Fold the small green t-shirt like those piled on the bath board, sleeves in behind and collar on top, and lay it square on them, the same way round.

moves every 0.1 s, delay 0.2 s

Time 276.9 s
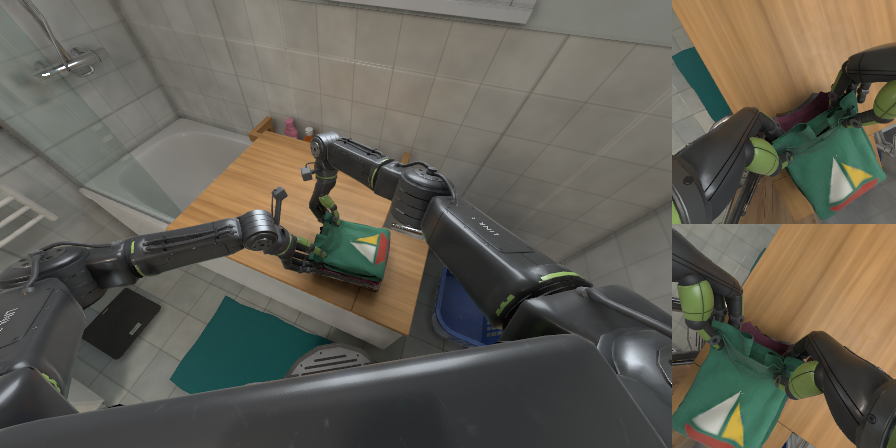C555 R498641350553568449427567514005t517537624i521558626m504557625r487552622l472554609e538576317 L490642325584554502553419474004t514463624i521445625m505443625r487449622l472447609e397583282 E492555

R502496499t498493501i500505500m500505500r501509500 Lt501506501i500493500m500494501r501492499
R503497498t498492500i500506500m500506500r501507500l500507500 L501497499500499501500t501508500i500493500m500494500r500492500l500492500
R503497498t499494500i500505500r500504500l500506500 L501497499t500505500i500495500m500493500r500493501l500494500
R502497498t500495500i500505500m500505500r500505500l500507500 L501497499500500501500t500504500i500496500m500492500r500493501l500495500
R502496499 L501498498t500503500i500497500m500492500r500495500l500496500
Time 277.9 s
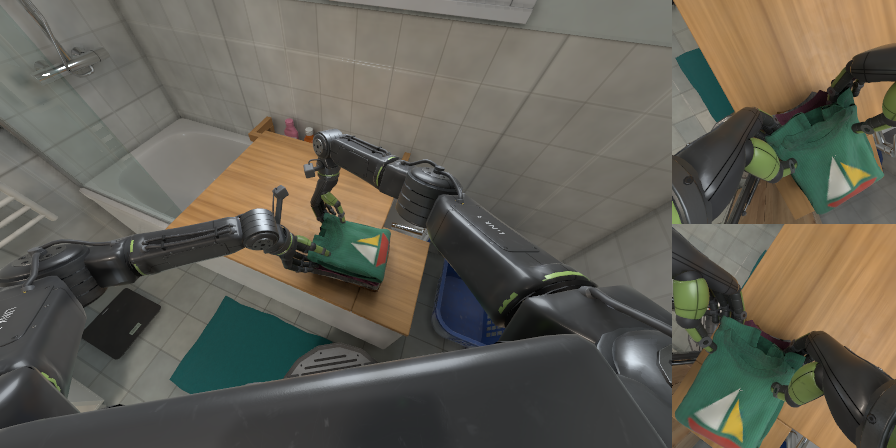C555 R499639350552569449426566513031t515524624i521570625m504570625r487570622l472572609e541576318 L490640324583556502554420473032t515476624i521430625m504428625r488430622l472428609e398583283 E492555

R501498499
R501498499 L500499499m499496501
L500499499
Lm499498501
hold
Lm500499500
Lm499500500
Lm500501500
hold
Lm500501500
Lm500501500
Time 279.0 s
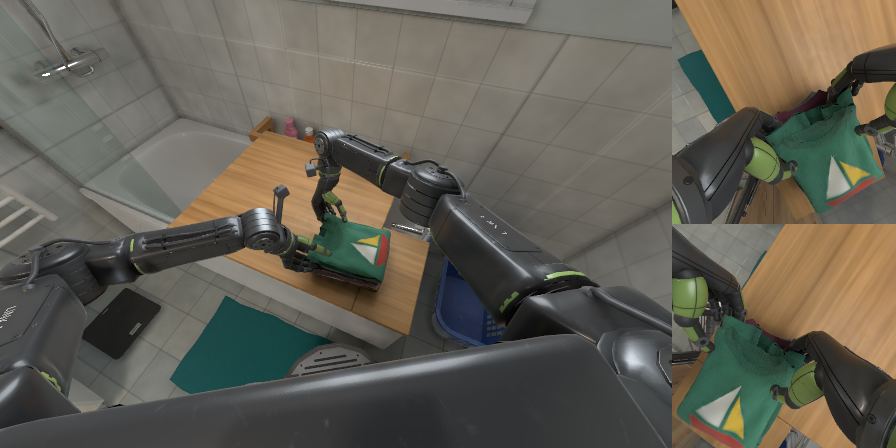C555 R500639350552569449426566513037t515521624i521572625m504573625r487573622l472575609e542576318 L490639324583556502555421473037t515479624i521427625m504427626r488427622l472425609e398582283 E492555

hold
Lm500501500
hold
R501499499501500501500i500501500
R500499499 L500499499500500501500
R500499499501500501500t500499500i500501500m500501500r500501500l500501500 L500499499501500503500t500501500i500499500m500499499r500499500l500499500
L500499500502500503500
R500499499501500502500t500498500i500502500m500502500r500502500l500502500 L499499500502500504500t500502500i500498500m500497500r500498500l500498500
R498499499501500503500 L498499499501500505500r500498500
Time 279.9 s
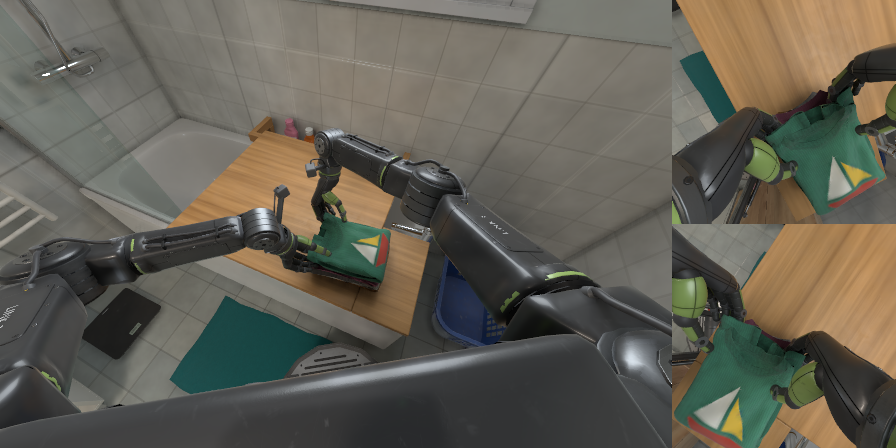C555 R499639351551570450425565514038t515521624i521573625m504573625r487574622l472575609e543576318 L490639324581558503557422473037t515479624i521427625m504427625r488427622l472424609e398582284 E492555

R498499500501500503500t501497500i500502500m500502500r500502500l500503500 L498499499501500505500t500503500i500498500m500496501r500497500l500497500
R498500500501499502500r500502500 L498499500502500505500m500496500
R498500499501499502500t500497500i500502500m500502500r500503500l500503500 L498499500502500505500t500503500i500498500m500495500r500498500l500497500
R497499499501500502500t500498500r500502500 L497499500502500505500i500498500
R498498500501500503500t500498500i500503500m500503500r500502500l500502500 L497499499502500505500t500502500i500497500m501495500r500498500l500498500
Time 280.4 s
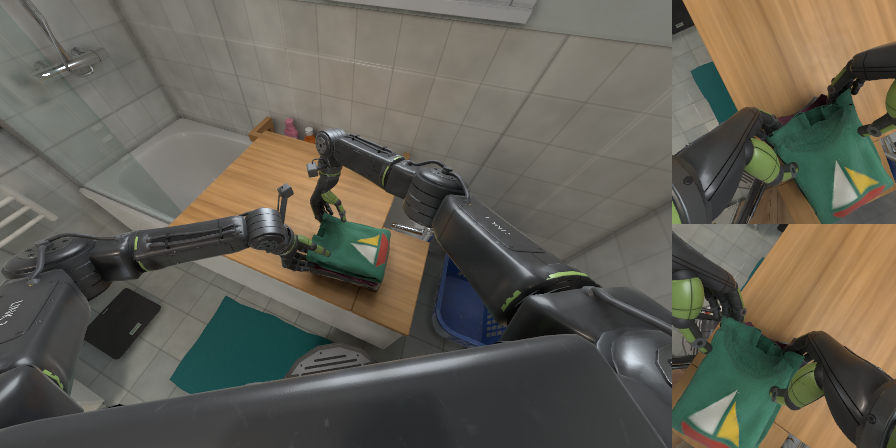C555 R498639351548573451422561515043t515518624i521576625m504576625r487576622l472579609e544577318 L488639325576565505563428471043t515482624i521424625m504424625r488423622l472421609e400581285 E492555

R497499500502500503500r500502500 L498498500502500505500i500498500m500499500
R497499500502500503500t500497500i500503500m500503500r500503500l500502500 L498498500501500505500t500503500i500497500m500499500r500497500l500498500e504494506
R497499500501500502500 L497499500501500505500
R497498501501500503500t500497500i500503500m500503500r500505500l501503500 L496499500502500505500t501503500i500497500m500499500r500497500l500497500
R496498501501500503500t500498500 L497499500502500505500
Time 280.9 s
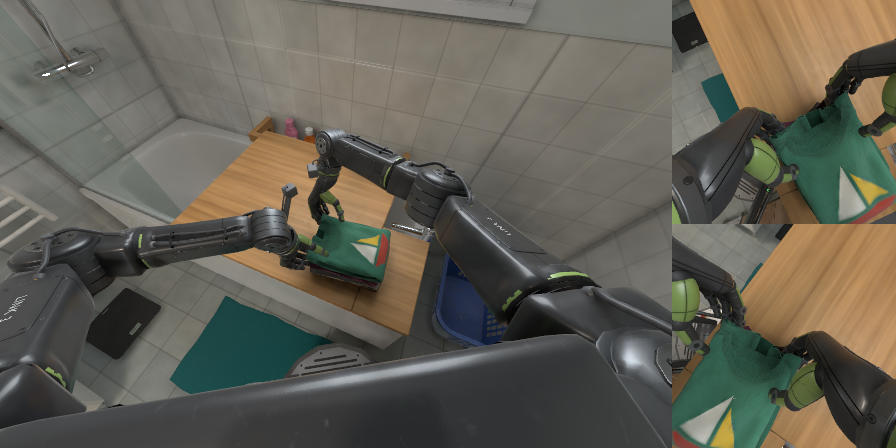C555 R496640352545576453420557516049t515515624i521579625m504579625r487579622l472581609e545577318 L487639325570571506569434469049t514485624i521421625m504420625r488421622l472419609e401580287 E492555

R497498501501500503500t500497500i500503500m500503500r500505500l500503500 L497498500502500505500t500503500i500497500m500497500r500497500l501497500
R496498500501500503500r500502500l500502500 L496498500502500505500
R496498500t500496500i500503500m501503500r500502500l500503500 L496498500502500506500t500504500i500497500m500497500r500496500l500497500
R496498501501500502500 L496498500501500505500m500498500l500498500
R495497501501500503500t500497500i500503500m500503500r500502500l500502500 L496498500501500505500t500503500i500497500m500497500r500497500l500498500
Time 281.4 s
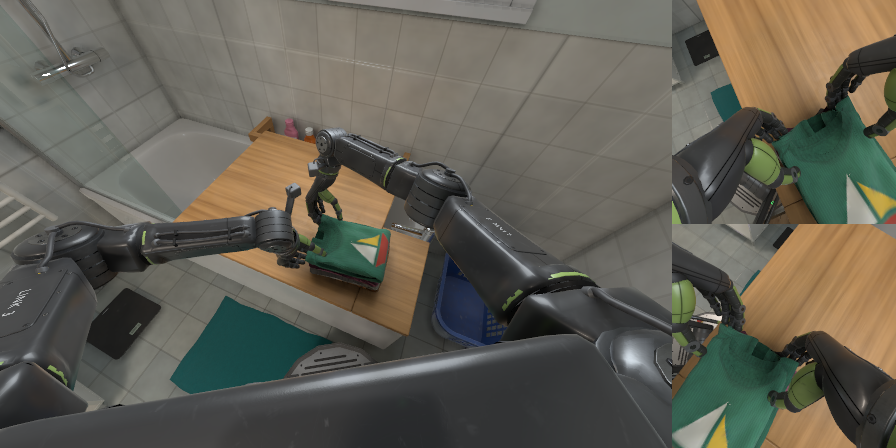C555 R494639353541579454417553517056t515511624i521583625m503583625r487584622l472585609e545578318 L484640325563577509575442467056t515489624i521417625m504417625r488417622l473415609e403578289 E492555

R496497501501500503500 L496498500501500504500l500499500
R497498500501500502500t500498500r500502500l500502500 L498498500501500504500t500502500i500498500r500498500l500498500
R498498499m500501500 L498499500501500503500r500499500l500499500
R499498499500500501500
hold
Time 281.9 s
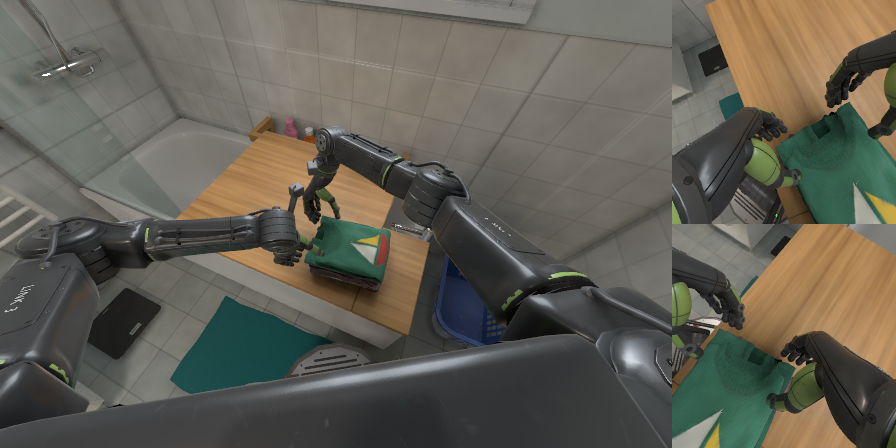C555 R491639354538581455415549518063t515508624i521586625m504586625r487586622l472589609e544577318 L482639326557582511579449466063t515492624i521414625m504414625r488414622l472411609e404577290 E492555

hold
hold
R499495499501500501500 L499495499501501501500m500499500
R497490500502500502500t500499500i500501500m500501500r500501500 L497490499501502502500t500501500i500499500r500499500l500499500
R496484502502500503500 L495484499501503504500
R495481502503501504500t500498500i500502500m500502500r500502500l500501500 L493480499501504505500t500502500i500498500m500498500r500498500l500498499
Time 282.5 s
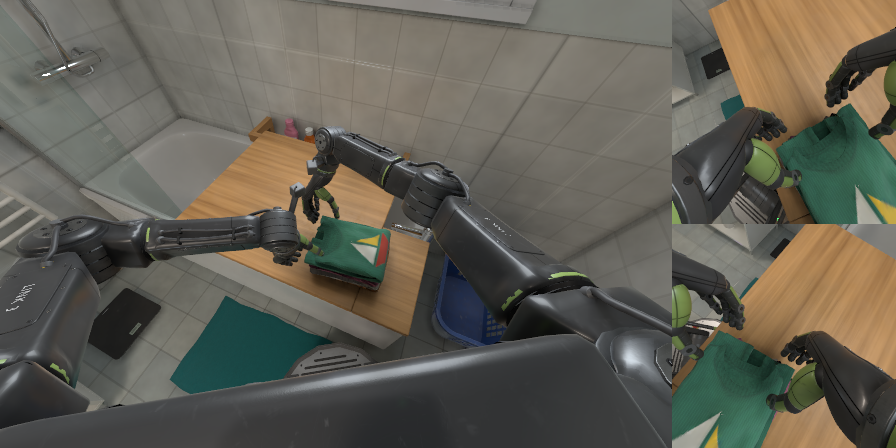C555 R490638354537582456414548518064t515507624i521586625m504587625r487587622l472589609e544577318 L481639326555583511580451465064t515493624i521414625m504414625r487413622l472411609e404577291 E492555

R494478503504501506500 L492478499502505505500e495481504
R493476504504501506500i500502500l500501499 L490477499502505506500e494480503
R492476504504503506500 L488478498502507507500i500499500r500499500
R493478504505504505500t500499500m500501500r500501500l500502499 L487479498502509507500t500501500m500499500
R494480504506505504500 L486481498501510507500
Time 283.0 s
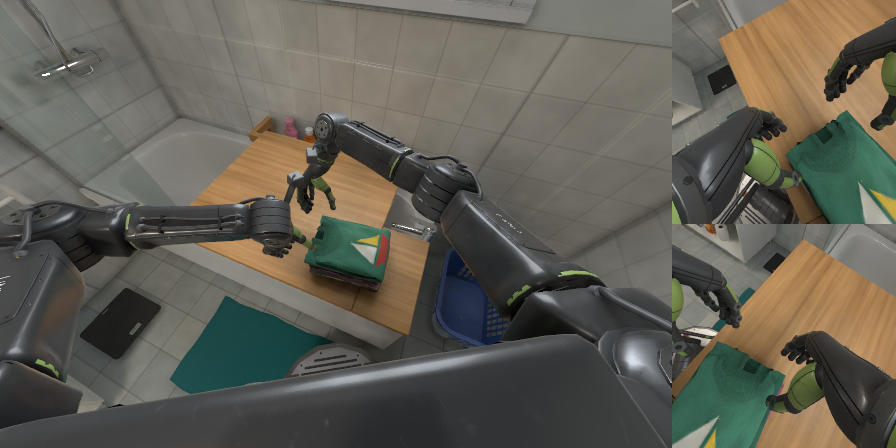C555 R486627357528588461410539522068t515505624i521588625m504588625r487589622l473589609e549574320 L476628326548587509581460457068t515495624i521412625m504412625r487411622l473412610e401567292 E492555

R493480504506505505500e509492504 L486481498501511506500r500499500
R494480504505505505500l499504499e508492503 L485482497502511506500
R495481505505505504500t500499500i499501500m500501500 L484482496502511507500t500501500i500499500l499496499
R495482505506506504500l499504499 L483483497502510507500
R495483505506506505500i500501500r500501500 L482484496502510507500m500499500l500496499
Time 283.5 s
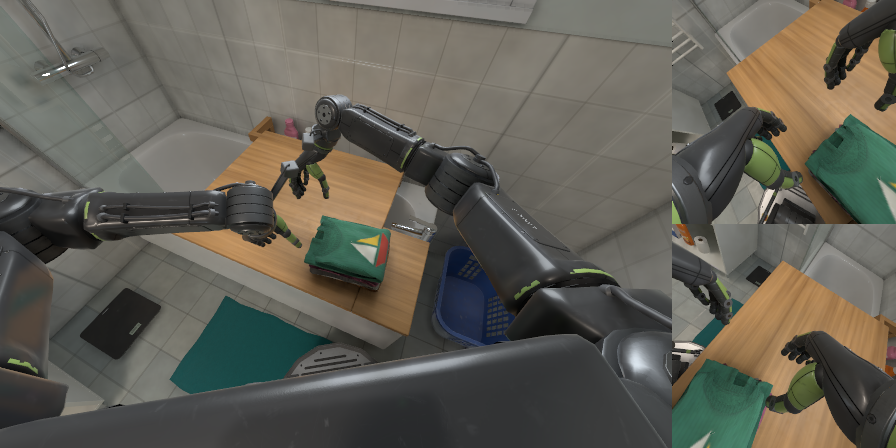C555 R482617360517593468410528533069t515505624i521589625m504589625r487590622l473589609e555571321 L468618325538592504575471440069t515495624i521411625m504411625r487410622l473412610e395559289 E492555

R496483506506505505500 L482485495502511507500l500498499
R496484505505505504500t500499500l500501500 L482486495502511507500t500501500i500499500r500499500
R496485505506505504500 L480488495502511506500
R497486505506505504500 L480489495502510506500e483486483
R497488505505505504500 L481491494502509506500l499496499e485488483
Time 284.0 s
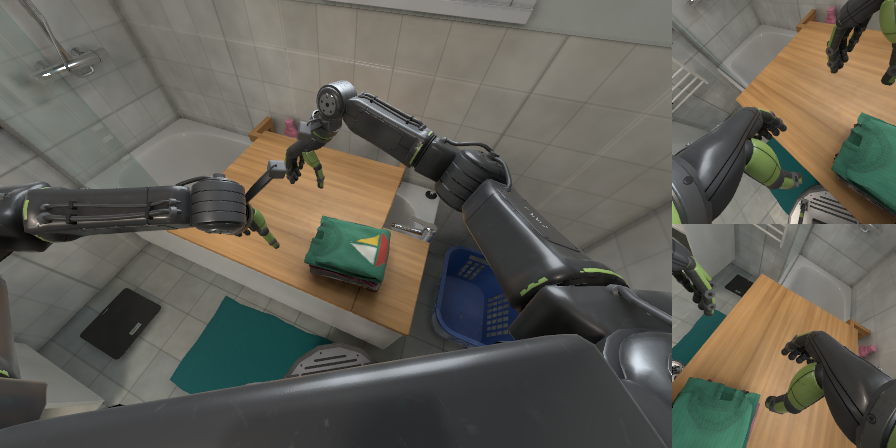C555 R479610363508597475412518544071t515504624i521590625m504590625r487591622l472592608e558570321 L458611323527596501566482427071t515496624i521410625m504410625r487410622l473411609e389554284 E492555

R498491504504504504500i500501500m500501500r500501500 L483492494501508506500m500499500
R499493503503503503500 L487495496501506504500
R500496502502502502500 L491497497501505503500
L496498498
hold
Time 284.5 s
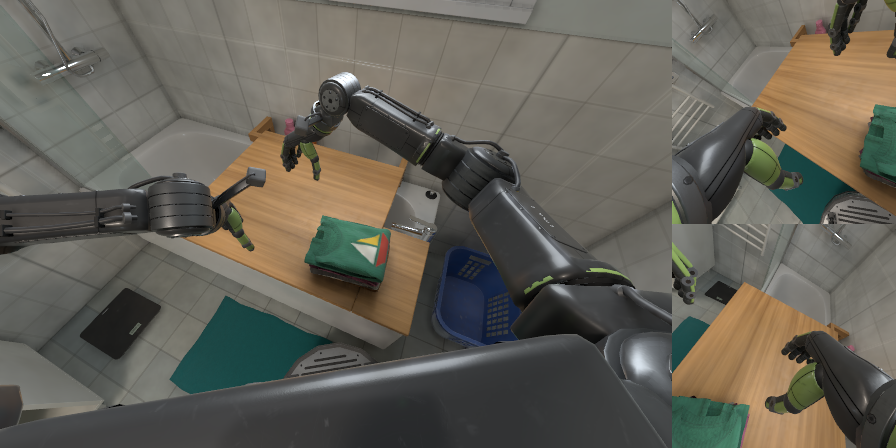C555 R477605367500599483415508552072t515503624i521590625m504591625r487591622l472591609e561569321 L448607321518598500555490417072t515497624i521410626m504409625r487409622l472408608e382549276 E492555

hold
hold
hold
hold
hold
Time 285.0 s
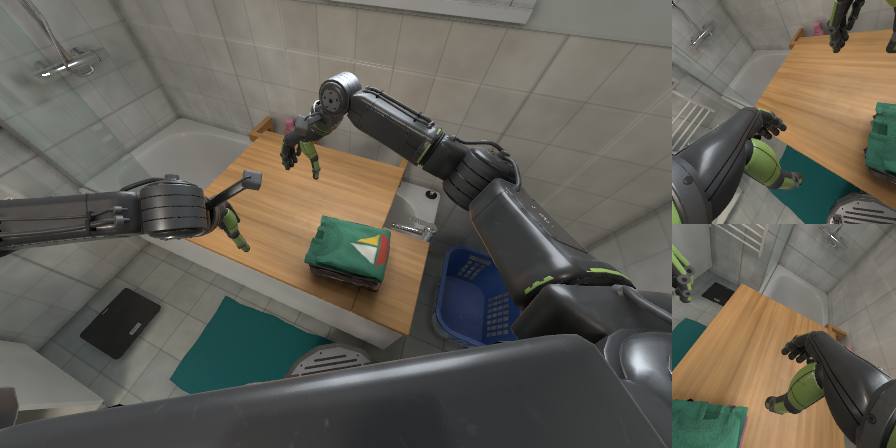C555 R477604367499599484415507553072t515503624i521591625m504591625r487591622l472591609e561569321 L447607320516599500553491416072t515497624i521410626m504409625r487409622l472408608e381548274 E492555

hold
hold
hold
hold
hold
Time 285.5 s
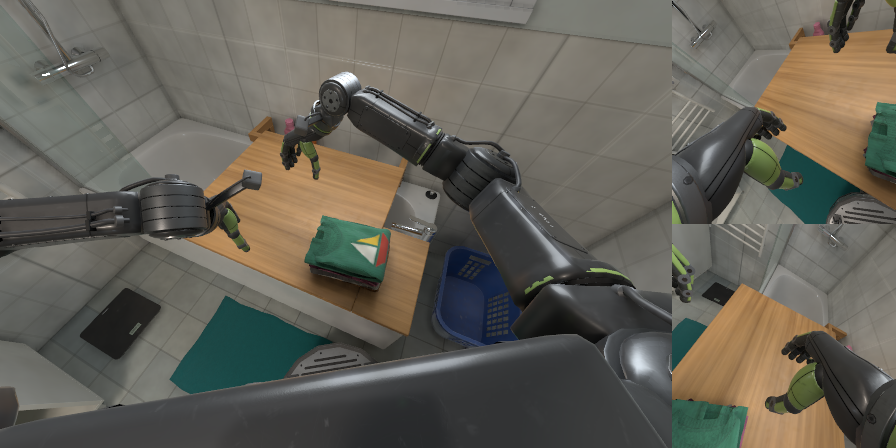C555 R477604367499599484415507553072t515503624i521591625m504591625r487591622l472591609e561569321 L447607320516599500553491416072t515497624i521410626m504409625r487409622l472408608e381548274 E492555

done
